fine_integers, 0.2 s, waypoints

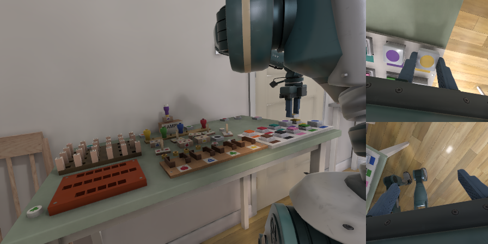R 384 -271 236, 0 0 -100, 0 -100 0, 110. L 499 42 51, 1 0 -100, 72 -70 0, 36. Base. Camera -361 210 211, 91 37 -20, 36 -93 -10
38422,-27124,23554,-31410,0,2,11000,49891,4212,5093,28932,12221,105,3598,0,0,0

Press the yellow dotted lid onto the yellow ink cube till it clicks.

38424,-27117,23538,-31413,2,3,11000,49123,3334,4593,28925,12161,63,2602,-6,-11,1
